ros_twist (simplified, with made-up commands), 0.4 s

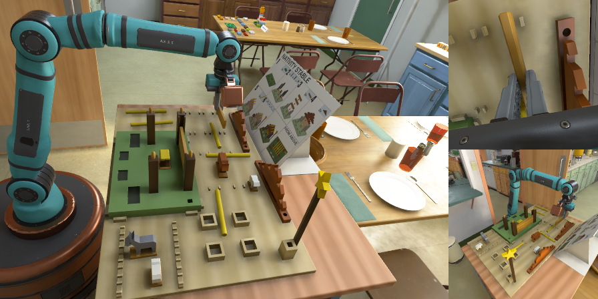R 750 157 1001, 1 0 -100, 97 26 1, 9. Base. Camera 735 -804 1530, 5 80 -60, 99 4 14

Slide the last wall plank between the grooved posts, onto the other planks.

twist: {linear: {x: -0.051, y: -0.219, z: 0.154}, angular: {x: 0.00, y: 0.00, z: 0.00}}
gripper: {position: 0.000}
cmd_vel: {linear: {x: 0.000, y: 0.000}, angular: {z: 0.000}}
